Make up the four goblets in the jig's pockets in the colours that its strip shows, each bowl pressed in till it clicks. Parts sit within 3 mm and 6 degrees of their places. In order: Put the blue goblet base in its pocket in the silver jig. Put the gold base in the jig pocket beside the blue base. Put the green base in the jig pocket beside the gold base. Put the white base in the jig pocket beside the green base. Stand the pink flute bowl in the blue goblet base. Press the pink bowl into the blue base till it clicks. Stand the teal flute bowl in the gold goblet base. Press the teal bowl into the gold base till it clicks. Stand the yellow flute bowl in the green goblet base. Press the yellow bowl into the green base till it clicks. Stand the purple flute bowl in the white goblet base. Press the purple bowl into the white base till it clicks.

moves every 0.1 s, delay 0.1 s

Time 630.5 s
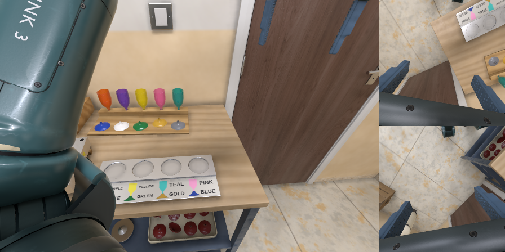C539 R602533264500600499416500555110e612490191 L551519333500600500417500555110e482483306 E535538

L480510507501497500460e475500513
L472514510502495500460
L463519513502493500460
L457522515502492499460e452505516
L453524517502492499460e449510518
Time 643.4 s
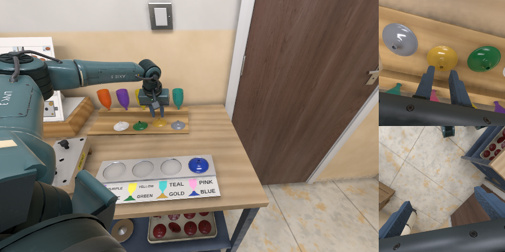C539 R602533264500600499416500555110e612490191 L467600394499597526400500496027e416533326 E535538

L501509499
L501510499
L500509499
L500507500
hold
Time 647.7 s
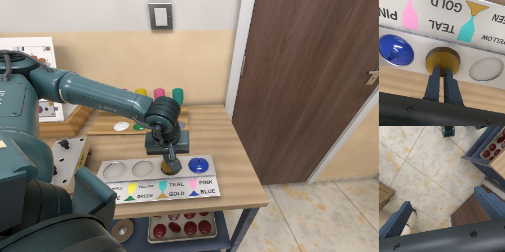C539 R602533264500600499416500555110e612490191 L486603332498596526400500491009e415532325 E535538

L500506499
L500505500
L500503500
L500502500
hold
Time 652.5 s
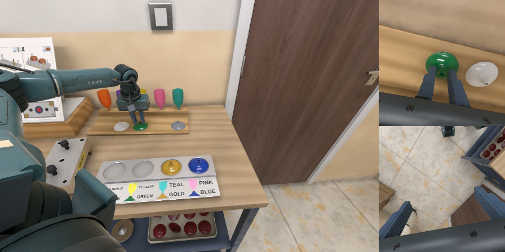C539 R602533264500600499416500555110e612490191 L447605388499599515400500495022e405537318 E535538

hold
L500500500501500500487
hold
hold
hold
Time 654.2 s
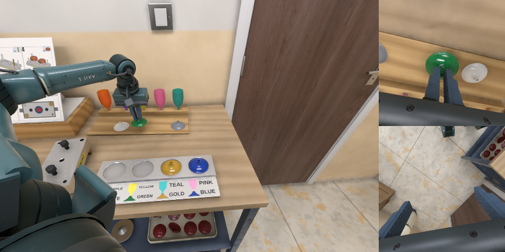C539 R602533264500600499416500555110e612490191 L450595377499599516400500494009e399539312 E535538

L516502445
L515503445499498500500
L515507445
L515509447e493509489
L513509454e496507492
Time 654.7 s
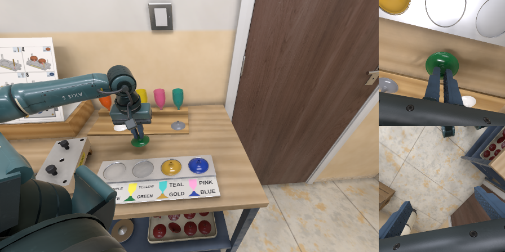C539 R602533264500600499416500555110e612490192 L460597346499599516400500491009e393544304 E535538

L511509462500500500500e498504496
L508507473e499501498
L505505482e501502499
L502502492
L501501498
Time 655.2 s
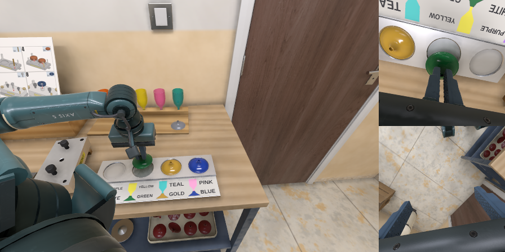C539 R602533264500600499416500555110e612490192 L463600333498599516400500491009e392545302 E535538

hold
hold
L500501497
L501503494
L501505493
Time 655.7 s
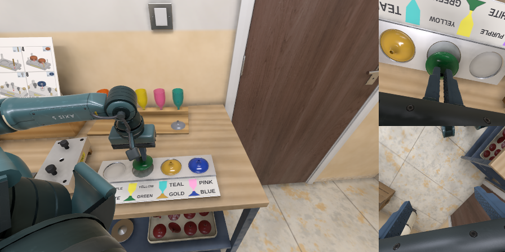C539 R602533264500600499416500555110e612490191 L463600333499599515400500491009e392545302 E535538

L501506493
L500507495
L500507498
L500507500
L500505501
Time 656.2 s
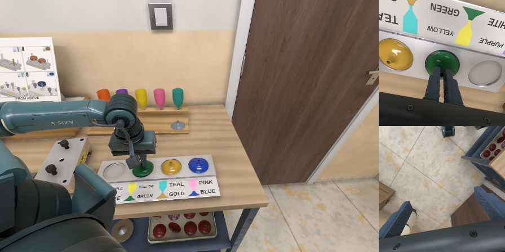C539 R602533264500600499416500555110e612490191 L464604330499599515400500491009e392545302 E535538

L500503500
hold
hold
L500501500500500500518
hold
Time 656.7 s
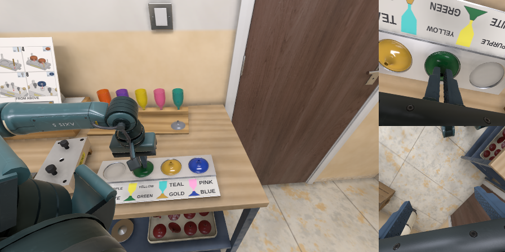C539 R602533264500600499416500555110e612490192 L464604330499599516400500491010e392545302 E535538

hold
hold
hold
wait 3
L500494501
L499488504
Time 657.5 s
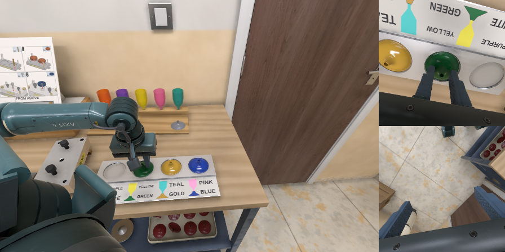C539 R602533264500600499416500555110e612490191 L464603331499599516400500491027e392545302 E535538

L496481511
L491477519
L482482531
L474490541499499500500
L469496546
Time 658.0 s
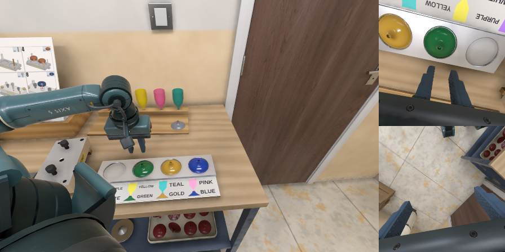C539 R602533264500600499416500555110e612490192 L456595343499599515400500490027e390546300 E535538

L468498546500499501500
L467498546
L468497546501499500500
L468497547
L469497547
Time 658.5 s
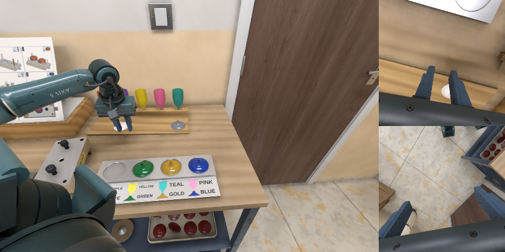C539 R602533264500600499416500555110e612490191 L438593369499599515401500489027e391545301 E535538

L471499543501499501500
L474502539
L480510531
L486519523
L493520513
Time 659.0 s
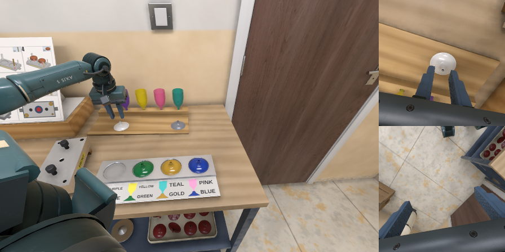C539 R602533264500600499416500555110e612490191 L426598385498599515401500488027e396541308 E535538

L498515506
L500507501
L500503500
hold
L500500500
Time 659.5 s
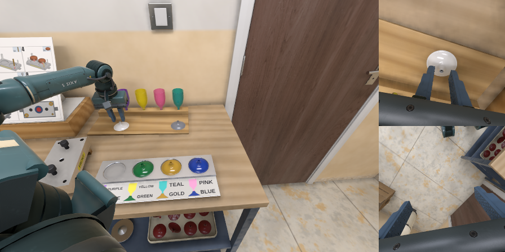C539 R602533264500600499416500555110e612490191 L426601386498599515401500488027e396541309 E535538

L500500500500499500496
L500503501
L500507502
L500510502
L500509502
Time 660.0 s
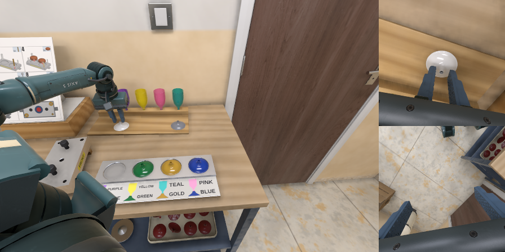C539 R602533264500600499416500555110e612490191 L426604387498599515401499487023e397541310 E535538

L500505502
L500502501
hold
L500500500500500499486
L500500500
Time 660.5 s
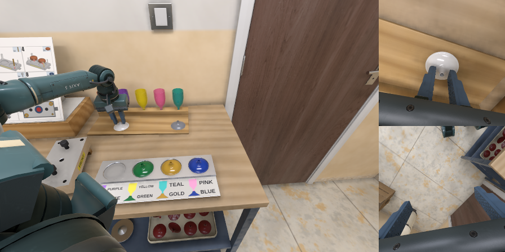C539 R602533264500600499416500555110e612490191 L426605387498599515401500487014e397541310 E535538

hold
hold
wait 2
L500495500
L500488499
L502478497
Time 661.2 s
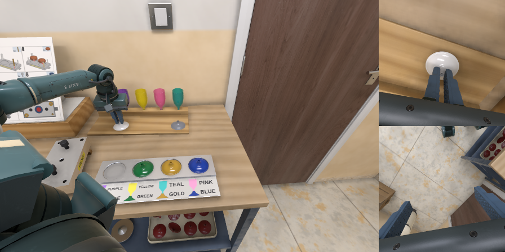C539 R602533264500600499416500555110e612490191 L426602387498599515401500487009e397541309 E535538

L503473491
L506480478
L509490463499501501500
L512497452499502501500e483517472
L513499447500502500500e483520470
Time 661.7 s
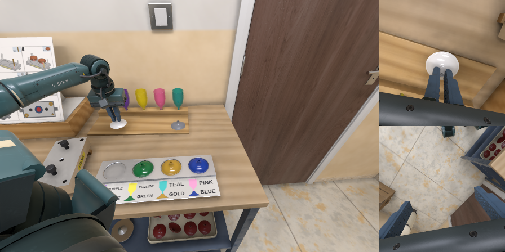C539 R602533264500600499416500555110e612490192 L431594370498599516401499489009e391544301 E535538

L514502444e484523467
L514504443499501500500
L514507445499501500500
L513508447
L512509451e493513473
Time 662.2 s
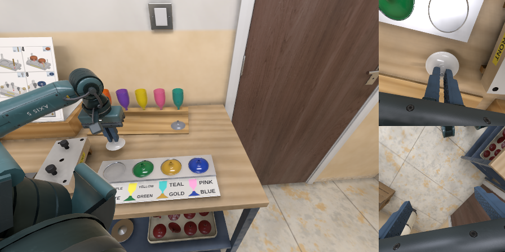C539 R602533264500600499416500555110e612490191 L437596345498599516401499490009e385554284 E535538

L510510459
L507508473
L504505483
L502502492
hold
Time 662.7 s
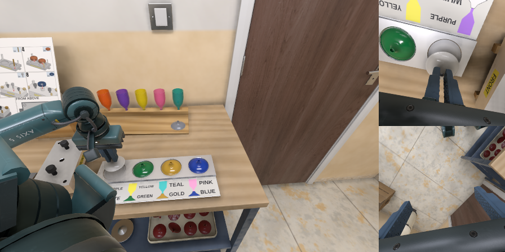C539 R602533264500600499416500555110e612490192 L441600331498599516400500490009e383557277 E535538

hold
hold
L500501498
L500503495
L500505492
L500506492
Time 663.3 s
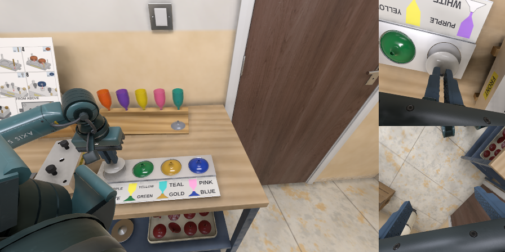C539 R602533264500600499416500555110e612490191 L441601330498599515400500490009e383557276 E535538

L500507495
L500507498
L500507500
L500506500
hold
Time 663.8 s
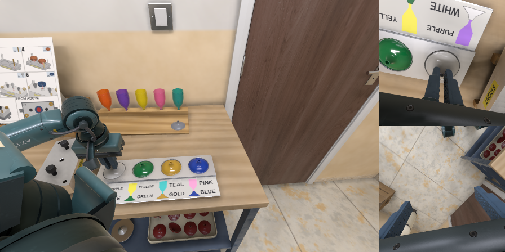C539 R602533264500600499416500555110e612490191 L441604328498599515400500490009e383557274 E535538

hold
L500501500500500500517
hold
hold
hold
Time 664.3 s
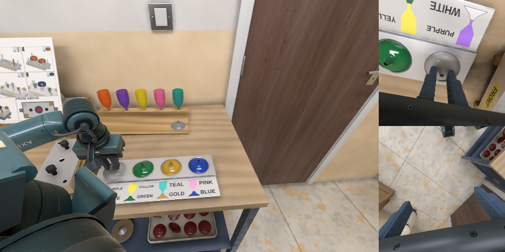C539 R602533264500600499416500555110e612490191 L441605328498599515400500490026e383557274 E535538

hold
hold
L500495501e501504501
L500489504
L502480511
L505476519500500500540
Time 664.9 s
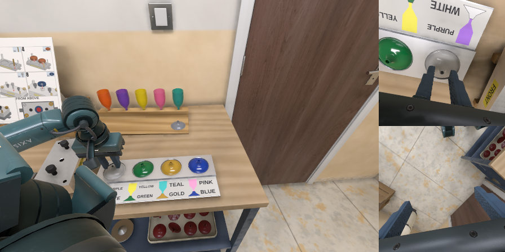C539 R602533264500600499416500555110e612490192 L441602329498599515400500490026e383557276 E535538

L512479532501501500500
L518485544502501500500
L521488551503501500500
L521490552503500500500
L521490551503500500500
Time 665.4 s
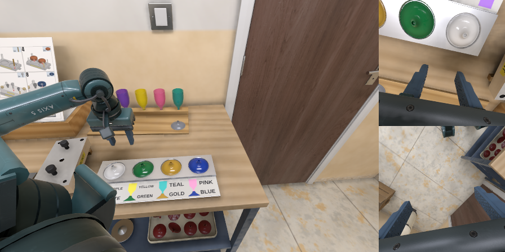C539 R602533264500600499416500555110e612490191 L448592350498598518400500491058e390546298 E535538

L522490552503501500500
L522491552503501500500
L522491552503501500500
L521491552503500500500e533479531
L520490552504500500500e535477528
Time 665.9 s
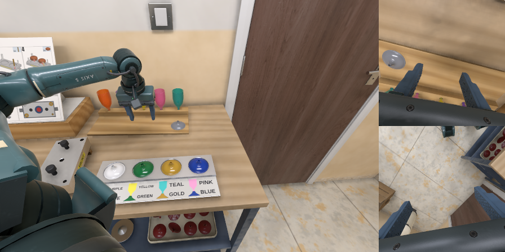C539 R602533264500600499416500555110e612490191 L460587377498598522400500492066e405535318 E535538

L518491553e537482526
L514494553503501501500e539487524
L509498547
L503500540
L500502528
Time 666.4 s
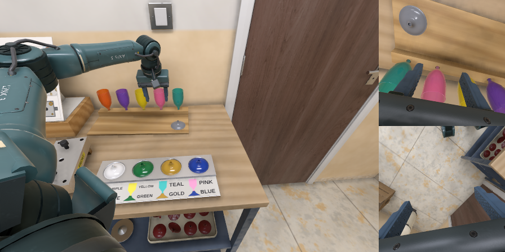C539 R602533264500600499416500555110e612490191 L467584405498597525400500493066e423529330 E535538

L498502517
L498501508
hold
hold
hold
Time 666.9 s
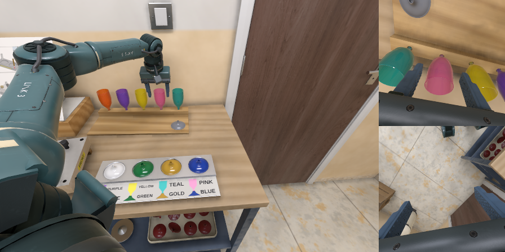C539 R602533264500600499416500555110e612490191 L466584409498597526400499493066e427529332 E535538

hold
hold
hold
L499500500
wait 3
L500504502
L501508504500500499497
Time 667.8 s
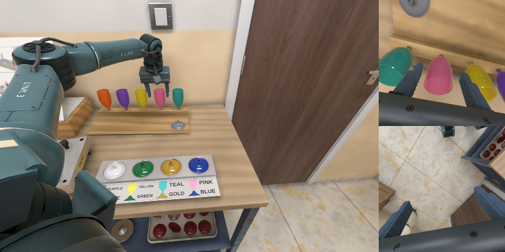C539 R602533264500600499416500555110e612490192 L466584409498597526400499493066e427529332 E535538

L501513506
L500517508
L500519510500499500500
L500517510
L500513508
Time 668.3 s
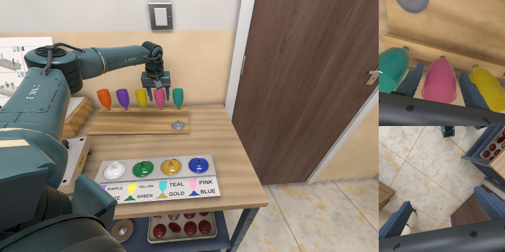C539 R602533264500600499416500555110e612490191 L466593414498597526400500492063e431533334 E535538

L499509505
L500505503
hold
hold
L499500500500500500485
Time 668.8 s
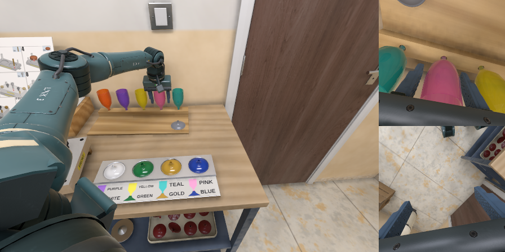C539 R602533264500600499416500555110e612490191 L466596415498597526400500492063e433534334 E535538

hold
hold
hold
hold
hold
L500495500
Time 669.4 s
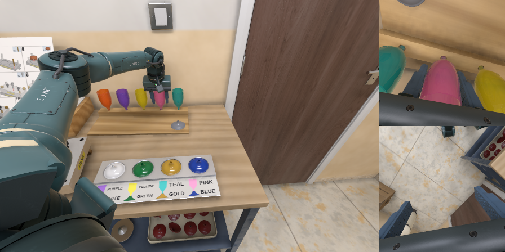C539 R602533264500600499416500555110e612490191 L466596415498597526400500492050e433534334 E535538

L500490500
L501481499
L501476496
L501479485
L501487473
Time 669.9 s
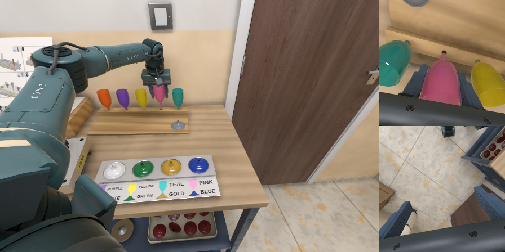C539 R602533264500600499416500555110e612490191 L466587413498597526400500492050e430531333 E535538

L502494460
L504497453
L511499450
L519499452e483499490
L528500457e496496497
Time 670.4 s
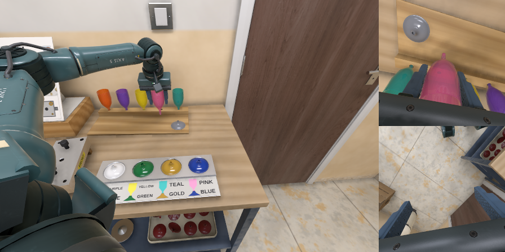C539 R602533264500600499416500555110e612490192 L471585390498596526400501492050e415530325 E535538

L535500462e507493503
L540501464
L540501466499499501500
L540501466
L540500465500499500500
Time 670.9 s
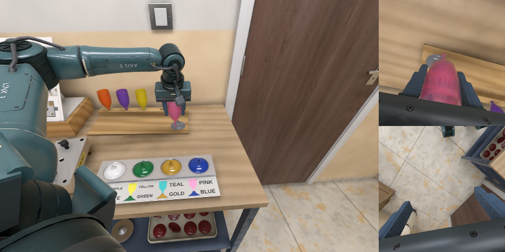C539 R602533264500600499416500555110e612490192 L491585371497597526400499491050e423527329 E535538

L536501462
L530502458e521490506
L523502455
L517502454
L511502457
